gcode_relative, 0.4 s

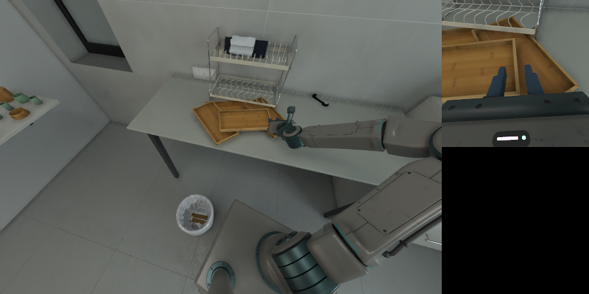R 601 212 873, 76 46 -47, 52 -85 0, 30. Base. Head 29 55. Camera -13 185 1414, 50 28 -82, 48 -88 0

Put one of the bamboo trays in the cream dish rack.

G91 G1 X0.5 Y0.3 Z-4.1 A0.0 B0.0 C0.3 S30.2
